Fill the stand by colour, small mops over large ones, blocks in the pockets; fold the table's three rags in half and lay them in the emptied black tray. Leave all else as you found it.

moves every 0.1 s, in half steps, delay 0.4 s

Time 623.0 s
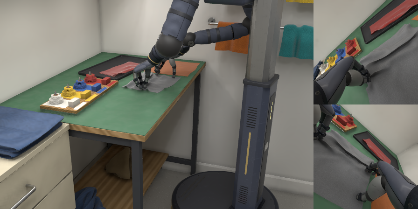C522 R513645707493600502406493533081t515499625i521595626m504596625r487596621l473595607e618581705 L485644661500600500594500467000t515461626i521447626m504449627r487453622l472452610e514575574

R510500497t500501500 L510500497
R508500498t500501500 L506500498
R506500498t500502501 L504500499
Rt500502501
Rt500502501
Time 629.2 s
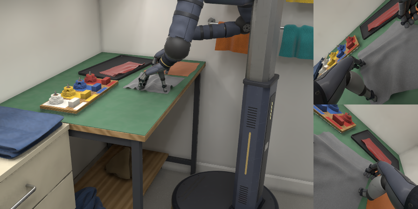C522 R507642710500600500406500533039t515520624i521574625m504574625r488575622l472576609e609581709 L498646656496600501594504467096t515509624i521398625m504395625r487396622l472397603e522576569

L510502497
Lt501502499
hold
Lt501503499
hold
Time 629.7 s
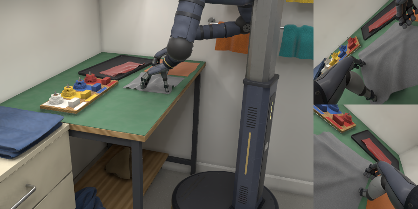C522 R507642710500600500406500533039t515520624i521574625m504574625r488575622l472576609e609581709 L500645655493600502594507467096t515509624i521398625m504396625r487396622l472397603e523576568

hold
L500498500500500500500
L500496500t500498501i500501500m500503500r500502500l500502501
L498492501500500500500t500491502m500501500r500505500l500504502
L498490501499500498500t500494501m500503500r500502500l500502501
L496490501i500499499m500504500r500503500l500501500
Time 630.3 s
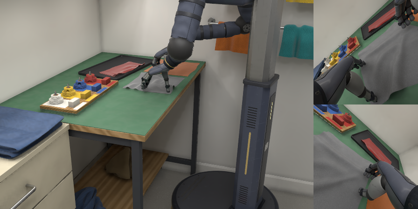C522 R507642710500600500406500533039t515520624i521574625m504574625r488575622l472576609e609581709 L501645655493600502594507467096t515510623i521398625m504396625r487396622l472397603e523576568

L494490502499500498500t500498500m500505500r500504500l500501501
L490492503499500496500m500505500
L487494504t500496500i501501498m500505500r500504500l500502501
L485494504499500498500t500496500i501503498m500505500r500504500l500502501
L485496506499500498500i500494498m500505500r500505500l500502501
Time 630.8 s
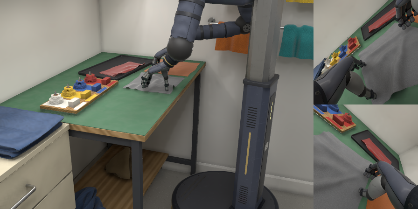C522 R507642710500600500406500533039t515520624i521574625m504574625r488575622l472576609e609581709 L500643655495600502594506467087t515504624i521404627m504400625r487400622l473404606e523576567

L483498507499500498500t500496500i500489499m500505500r500505500l500503501
L481498507499500498500m500505500r500505500l500504502
L481498505499500498500t500497500m500504500r500504500
L483498505499500498500t500497500m500505500r500505500l500505501
L485500504499500498500t500497500m500504500r500504500l500504500e485496506
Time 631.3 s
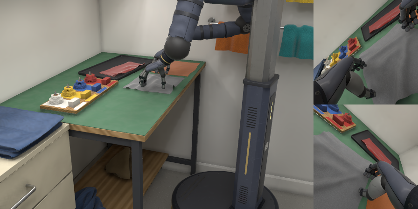C522 R507642710500600500406500533039t515520624i521574625m504574625r488575622l472576609e609581709 L497642656497600501594503467078t515499625i521405626m504407625r487407622l473406607e521576568

L485502504t500493500m500505500r500505500
R500502500 L487504504t500497500m500504500r500504500l499499499
R498504501r500499500 L490504503499500498500t500494500m500505500r500505500l499502498
R498504499t500505500i500498500m500499500 L492504502t500497500m500504500r500504500l499502498
R498504499t500500501i500501500m499500500 L492504502t500494500m500505500r500505500l499504498
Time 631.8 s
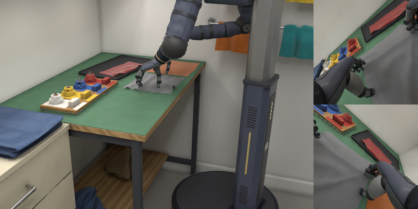C522 R507642710500600500406500533039t515520624i521574625m504574625r488575622l472576609e609581709 L492642658499600500594501467074t515494625i521396625m504415625r487415622l473416611e517575570

R498504501t500504500i500498500m500499500 L493504504t500497500m500504500r500504500
R500504500t500499500i500499500l500499500 L495504504t500493500m500505500r500505500l500505500
Ri500499500 L496502501t500499500i500504501m500501500r500493500l500493500
R500504500 L496502501t500495499i500508501m500502499r500493500l500493500
R500506500 L498506501t500497500i500509501m500502500r500503500l500503500
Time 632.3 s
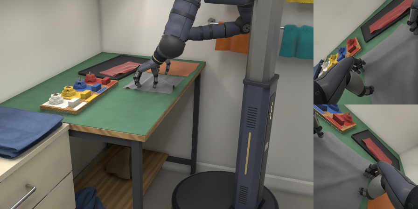C522 R506643709500600500406500533037t515522625i521574625m504573625r488574622l472576609e608581709 L490643659500600500594500467062t515487625i521396625m504423625r487422622l472421609e516575572

R500510500 L500510500t500497500i500511500r500505500l500505500
R500512500 L502510499t500498500i500510499r500505500l500505500
R500510500 L500510500i500509499r500503500l500503500
R500506500 L500508500i500511500
R500504500 L499506498i500513500
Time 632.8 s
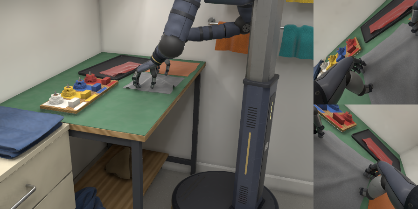C522 R506644709500600500406500533036t515521624i521572625m504573625r488574622l472575609e608581709 L489644659500600500594500467051t515481624i521404626m505426625r487420622l472418609e516575572

Lt500498500i500501500m500501500r500501500
R500504500 Lt500491499i500501500m500504500r500502500l500502500
Rr500497500l500497500 Lt501485497i500503499m500506499r500503500
Rt500506499i500498500m500499500r500494500l500494500 L500504500t501485497l500502500
Rt501512498i500495499m500497499 Lt500490497i500506499m500505499r500503500l500503500
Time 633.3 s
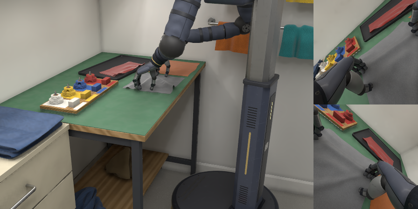C522 R506646709500600500406500533036t515521624i521572625m504572625r488574622l472575609e608581708 L489646659500600500594500467040t515480624i521421625m504428625r487426622l472425609e516576573

Rt501515497i500493499m500496499 Lt500495499m500504500r500503500l501504500
Rt501512497i500494499m500496499r500498500l500498500 Lt500500501i500503500r500503500
Rt500505499m500497500r500497500l500497500 Lt499504502i500501501r500503500l500503500
Rt500503500i500497500m500497500r500497500l500497500 Lt500501501i500502500m500503500r500503500l500503500
Rt500500501r500497500 Lt500501500i500501500
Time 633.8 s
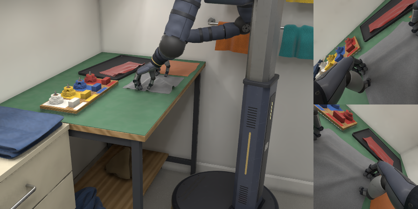C522 R506646709500600500406500533027t515528623i521569625m504571625r488568622l472570609e608581708 L488646659499600500594501467019t516463621i521425624m505434624r487430622l472428609e516576573

Rt500503500i500496500m500496500r500497500l500498500 Lt500496499i500504500m500503500r500502500l500502500
Rl500497500 Lt500495499m500503500
Rt500505499i500495499m500496500r500497500l500497500 Lt500493498i500505499l500501500
Rm500497500l500497500 Lt500494498i500506499m500503499r500502500l500502500
Rt500504499i500496499m500497500r500497500l500497500 Lt500495499i500506499l500502500
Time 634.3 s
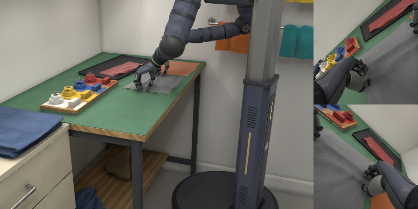C522 R506646709500600500406500533014t516537622i521565624m504567624r488565622l472567609e608581708 L488646659499600500594501467018t516465623i521427625m505437624r487434622l472432609e516576573

Rt500501500 Lm500503500r500502500l500502500
Rt500497501i500500501r500498500l500498500 Lr500502500l500502500
R500500500t499495502i500502501 Lt500500501r500502500l500502500
Rt499495502r500498500 L502500499t500503501i500500501r500502500l500502500
R500498500t499496502i500502501m500500501l501499500 L502498499t500505502r500502500l500502500
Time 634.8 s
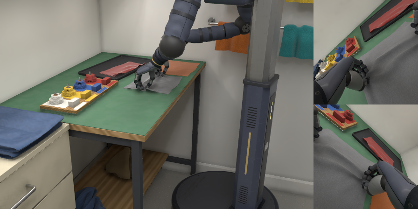C522 R506646709500600500406500533004t516542621i521559624m504563624r488560622l472562609e608581708 L488646659499600500594501467006t516457620i521432624m505441624r488437622l472435609e516576573

R500496500t500497501 L500496500t499505502i500499501r500502500
R500496500m500499501r500499500l500498500 Lt499504502i500499500l500501500
Rr500499500 Lt499503501m499500501r500501500l500501500
Rm500499500 L500498500r500501500l500501500
Rr500499500 Lt500502500
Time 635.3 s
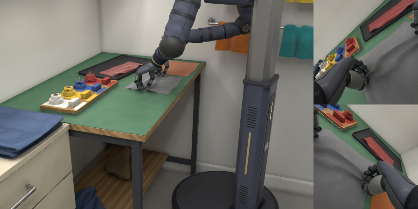C522 R506646709500600500406500533009t515537623i521560625m504562625r488558622l472560609e608581708 L489646659500600500594500467005t516458622i521433625m505443624r488440622l472438609e516576573

Rt500499500
hold
R500498500 Lt500501501
R502496499t500499500r500503500l500503500 Li500499500
Rt500501500i500499500m500499500r499500500l501500500
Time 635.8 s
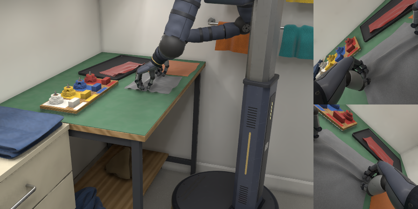C522 R506646709500600500406500533011t515535624i521561625m504561625r488556622l472558609e608581708 L489645659500600500594500467011t515463623i521432625m504443625r488442622l472440609e516576572

R502498499t501507498i500497499m500498499r500499500 Lr500501500l500501500
R502498499t500502501i500498500m500497500r501500500l500499500
Rt500500501i500499500m500499500r500499500l500498500
Rt500503499i500498500m500498500r500498500
Rt501512496i500493498m500496499r500497500l500497500
Rt501512496
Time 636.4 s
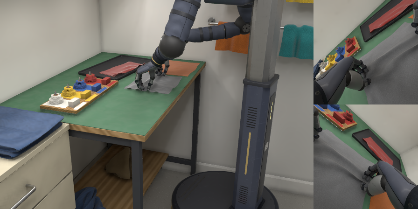C522 R507645709500600500406500533009t515536623i521560625m504560625r487556622l473559609e608581708 L489645659500600500594500467013t515465624i521431625m504443625r488442622l472440609e516576572

Rm500497499
Rt500508497i500495498r500499500l500499500
Rm500498499r500499500l500499500
hold
Rr500499500
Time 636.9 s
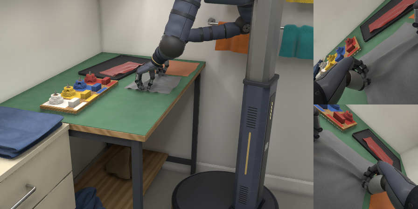C522 R507645709500600500406500533000t516542622i521556624m504556625r488554622l472556609e609581708 L489645659500600500594500467013t515465624i521431625m504443625r488443622l472441609e516576572

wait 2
R500498500
R500490500
R500482500
R500480500
R500480500
R500480500
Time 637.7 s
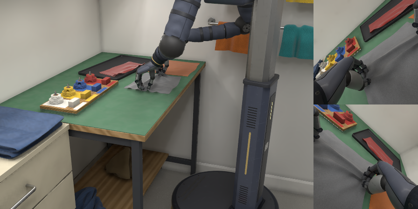C522 R507645709500600500406500533000t516543622i521556624m504555624r488552622l472554609e609581708 L489645659500600500594500467013t515465624i521431625m504443625r488443622l472441609e516576572

R498480501
R498480499 Lt500506500i500505500m500493500r500493500l501493500
R499480498
R499484498
R500488500 Ll500498500
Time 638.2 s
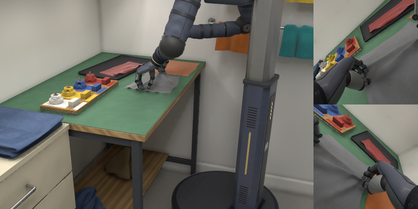C522 R507639709500600500406500533000t516543622i521556624m504555624r488552622l472554609e609581709 L489645659500600500594500467013t515465624i521431625m504443625r488443622l472441609e516576572

hold
hold
R500500500
hold
Lt500502500i500498500m500498500r500498500l500498500
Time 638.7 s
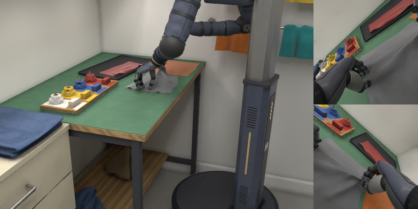C522 R506635709500600500406500533000t516543622i521556624m504555624r488552622l472554609e609581710 L489645659500600500594500467019t515470624i521436625m504436625r488436622l473434609e516576572

R500498500 L500496500
R499494498 L502492499t500504500i500496500m500496500r500496500l500496500
R499492498 L502492499r500496500
R499492498 L502492501t500504500i500496500m500497500r500496500l500496500
R499492496 L505492505t500504500i500496500m500496500r500496500l500496500
R499490496 L505494505t500504500i500496500r500497500l500496500
R499490498 L505498505t500505500i500495500m500495500r500496500l500495500
R499492498 L503502503l500497500
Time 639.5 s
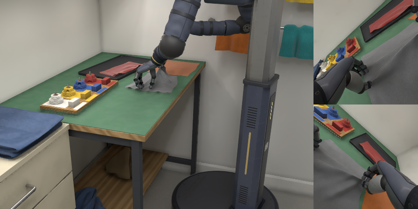C522 R506634709500600500406500533000t516543622i521556624m504554624r488552622l472554609e609581710 L489644659500600500594500467027t515474624i521433625m504432625r488432622l473430609e516575572

R499492498 L502504501
R499494498 L502506501
R499494498 L502508501
L500508500
L500508500
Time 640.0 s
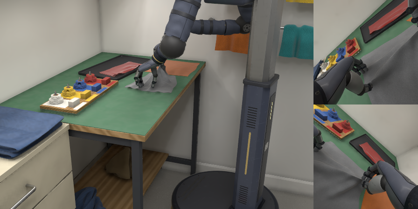C522 R506631708500600500406500533000t516543622i521556624m504554624r488552622l472554609e609581710 L490643660500600500594500467039t515480624i521426625m503426625r487426622l473423609e517576573

L500508500
L500506500
L500504500
Lm501500500
L500504500t501500500
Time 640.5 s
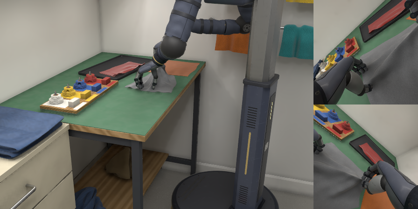C522 R506630708500600500406500533000t516543622i521556624m504554624r488552622l472554609e609581709 L490645660500600500594500467041t514481624i521425625m503425625r487426622l472423609e517576573

Lt501496500r500505500l500505500
Lt501491499i500503500m500502500
Lt501485498i500506500m500503500
R498500501 Lt501485497i500507499m500504499
Lt501489498i500507499m500505500r500502500l500502500
Lt501495499i500506499m500504500r500503500l500504500
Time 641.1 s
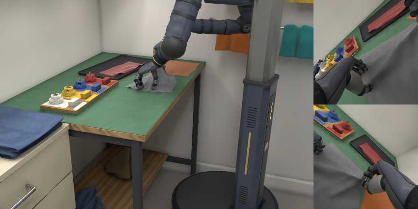C522 R506630708500600500406500533000t516543622i521556624m504554624r488552622l472554609e609581709 L490646660500600500594500467041t514481624i521425625m504426625r487427622l472424609e518576574

Lt500501501i500503500r500503500
Lt500502501i500502500m500503500r500504500l500504500
Lt499503501
Lt500498500i500502500m500503500l500502500
Lt500498500r500502500l500502500
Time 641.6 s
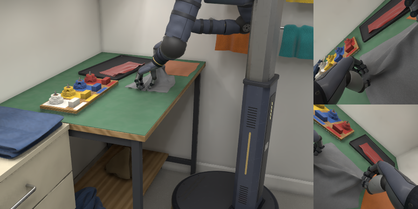C522 R506630708500600500406500533000t516543622i521556624m504554624r488552622l472554609e609581709 L490646661499600500594501467017t516464622i521433624m504430625r487432622l472430609e517576574

Lt500494499i500504500m500503500
Lt500494498i500505499m500504500r500502500l500502500
Lt500494498i500506499r500502500l500502500
Lm500503499r500502500l500502500
L502502499t500501501i500501500m500502500r500502500l500502500
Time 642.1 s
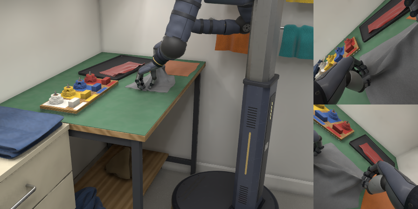C522 R506630708500600500406500533000t516543622i521556624m504554624r488552622l472554609e609581709 L490646661499600500594501467016t516464623i521434625m504433625r488436622l472434609e518576574

Lt500504502i500498501
L502500499t500505502r500502500l500501500
L502498499t500504502l500501500
L500496500t500504501l500502500
Lr500501500
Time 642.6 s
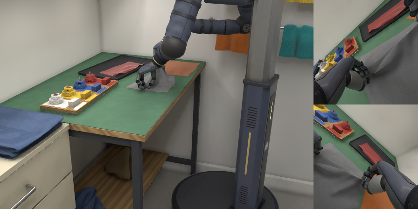C522 R506630708500600500406500533000t516543622i521556624m504554624r488552622l472554609e609581709 L490646660500600500594500467005t516458621i521440624m504437624r488439622l472437609e518576574

hold
L500498500t499506501i500497501m500498501r500494500l501493500
Ll501493500e492498500
hold
hold
